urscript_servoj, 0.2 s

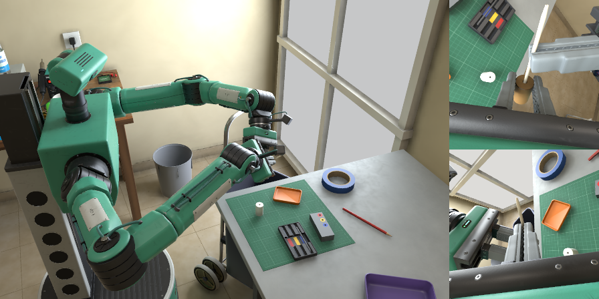R joints -41 109 56 112 117 -40 -146, 608 -296 219, 61 58 -54, 23 -78 -58, 2. L joints 96 -6 -74 61 -66 70 12, 584 -276 179, -17 -67 -72, -77 -37 52, 24. Torso joints 420. Camera 292 -1234 960, 15 80 -58, 98 -20 -2
servoj([-0.7133, 1.9078, 0.9847, 1.9468, 2.0366, -0.7040, -2.5514]) # right
rq_move(249) # right
servoj([1.6828, -0.1089, -1.2903, 1.0647, -1.1578, 1.2302, 0.2075]) # left
rq_move(200) # left
set_torso([0.420])

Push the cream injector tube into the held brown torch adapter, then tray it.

servoj([-0.7127, 1.9037, 0.9789, 1.9654, 2.0298, -0.6993, -2.5378]) # right
rq_move(254) # right
servoj([1.6834, -0.1093, -1.2890, 1.0625, -1.1588, 1.2265, 0.2072]) # left
rq_move(255) # left
